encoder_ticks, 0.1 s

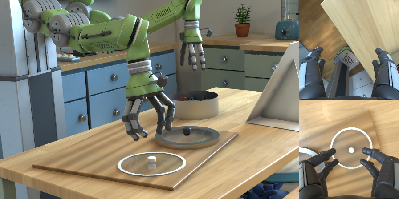R joints 23 37 29 32 148 103 -123, 660 -446 92, 20 -8 -98, -38 -93 0, 60, tips 18 -38 139, 18 38 139, -18 37 146, -18 -37 147. L joints 25 -23 79 59 117 152 -135, 431 359 128, 0 0 -100, 69 -73 0, 126, tips 18 74 147, 18 -74 147, -18 -74 147, -18 74 147. Torso joints 783. Base. Camera 1224 -1503 446, -46 86 -22, 89 46 -5
2315,2464,2373,2417,3737,3215,646,60,18,-38,139,18,38,139,-18,37,146,-18,-37,147,2331,1783,2942,2718,3376,3774,515,126,18,74,147,18,-74,147,-18,-74,147,-18,74,147,783,0,0,2048

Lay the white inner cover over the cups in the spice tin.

2322,2483,2344,2411,3748,3176,672,60,18,-38,139,18,38,139,-18,37,146,-18,-37,147,2331,1783,2942,2717,3375,3774,515,126,18,74,147,18,-74,147,-18,-74,147,-18,74,147,783,0,0,2048
